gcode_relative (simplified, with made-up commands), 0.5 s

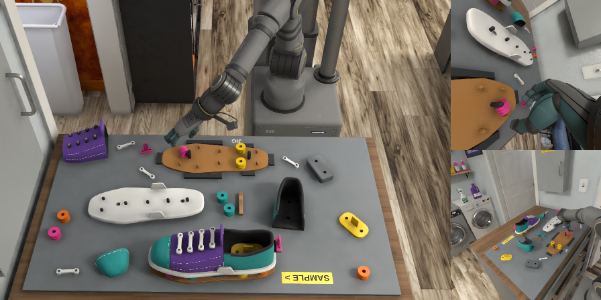R 381 -305 938, -31 -19 -93, 53 -85 0, 41, tips 12 12 104, 18 66 106, 3 66 106. Base. Camera 1361 -174 1997, -67 -1 -75, -2 100 1

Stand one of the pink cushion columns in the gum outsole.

G91 G1 X8.5 Y4.5 Z-9.3 A-9.0 B13.4 C0.2 S41.6
